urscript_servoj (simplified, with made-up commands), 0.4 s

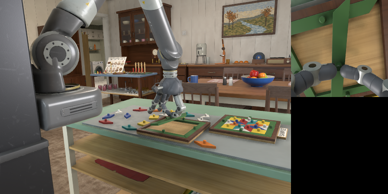R joints 19 31 9 119 -13 33 -93, 525 -86 79, 4 3 -100, 22 97 4, 4, tips 0 -16 158, 30 111 168, 0 11 160, -30 111 168. Torso joints 737. Base. Camera -268 -619 357, 75 64 -19, 64 -77 -4
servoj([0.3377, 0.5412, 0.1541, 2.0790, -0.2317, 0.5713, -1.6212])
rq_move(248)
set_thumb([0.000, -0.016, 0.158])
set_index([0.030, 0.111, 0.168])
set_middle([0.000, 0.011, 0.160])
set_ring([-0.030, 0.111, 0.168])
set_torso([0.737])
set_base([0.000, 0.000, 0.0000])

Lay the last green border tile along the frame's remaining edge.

servoj([0.2235, 0.5515, 0.2043, 2.0712, -0.2812, 0.5752, -1.6876])
rq_move(255)
set_thumb([0.000, -0.012, 0.155])
set_index([0.030, 0.115, 0.165])
set_middle([0.000, 0.004, 0.156])
set_ring([-0.030, 0.116, 0.164])
set_base([0.000, 0.000, 0.0004])
